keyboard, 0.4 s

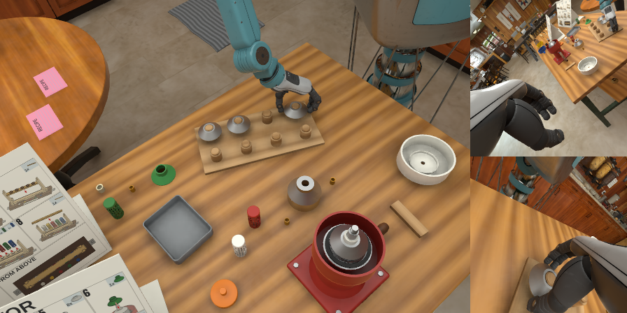R 93 758 676, 1 100 0, 100 -1 -2, 62, tips 15 8 124, 24 85 126, 7 85 126. L 807 451 535, 0 100 0, 77 0 64, 28, tips 15 -26 124, 24 -68 125, 6 -68 125. Base. Camera 788, -8 82 57, 100 10 0

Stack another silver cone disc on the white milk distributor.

R> r3 x3 thumb 0 2 0 index 0 -1 0 middle 0 -2 -1
